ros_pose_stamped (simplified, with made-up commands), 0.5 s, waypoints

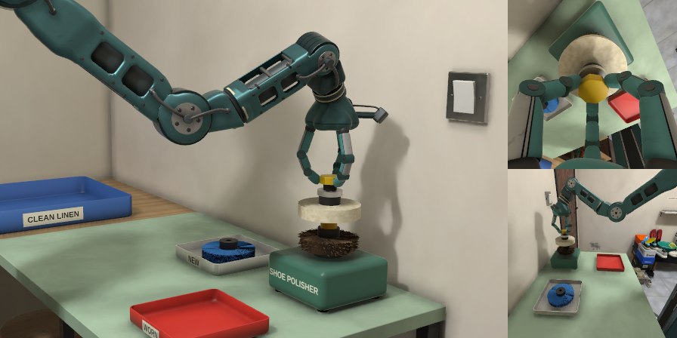R 621 146 232, 0 -1 -100, -64 -77 1, 34, tips 0 -25 151, 23 13 151, -21 12 151. Base. Camera 305 -1165 479, 13 98 -17, 99 -13 1
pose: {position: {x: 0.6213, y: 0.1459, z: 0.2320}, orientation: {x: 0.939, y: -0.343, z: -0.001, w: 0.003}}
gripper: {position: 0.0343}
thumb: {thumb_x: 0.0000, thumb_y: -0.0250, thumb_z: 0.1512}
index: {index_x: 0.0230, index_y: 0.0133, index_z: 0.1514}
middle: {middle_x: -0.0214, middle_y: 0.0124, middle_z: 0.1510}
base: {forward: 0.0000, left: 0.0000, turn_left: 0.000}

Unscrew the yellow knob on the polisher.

pose: {position: {x: 0.6210, y: 0.1456, z: 0.2360}, orientation: {x: 0.991, y: 0.135, z: 0.000, w: -0.001}}
gripper: {position: 0.0196}
thumb: {thumb_x: 0.0000, thumb_y: -0.0011, thumb_z: 0.1393}
index: {index_x: -0.0078, index_y: -0.0056, index_z: 0.1314}
middle: {middle_x: 0.0075, middle_y: -0.0046, middle_z: 0.1321}
base: {forward: -0.0001, left: 0.0000, turn_left: 0.000}
